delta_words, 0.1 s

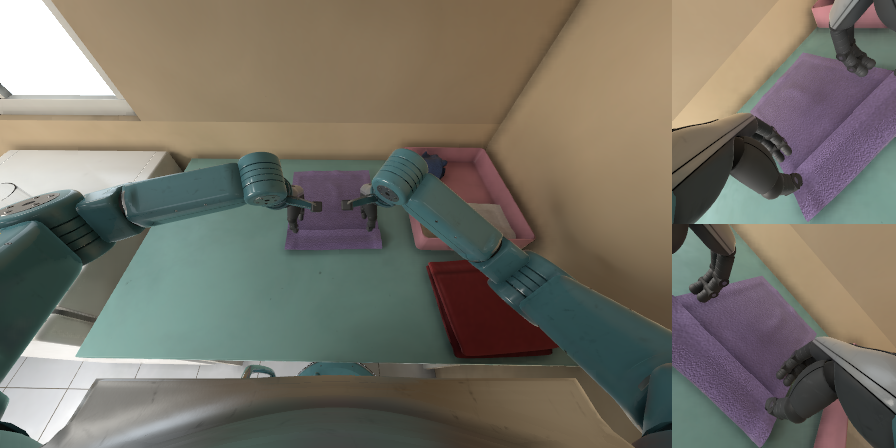R 82 462 335, 2 98 -18, -8 18 98, 30, tips 15 25 124, 21 69 125, 4 69 125. L -99 463 330, -1 98 -18, -5 -18 -98, 29, tips 15 -25 124, 21 -69 125, 4 -69 125. Base. Head 0 55. Camera 1333, 0 82 57, 100 0 0

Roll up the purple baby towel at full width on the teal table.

R right 1 up 11 near 12 tipaway 8 open 1t500500500i500500500m500500500 L up 11 near 11 tipaway 7 open 1t500500500i500500500m500500500 B500500500
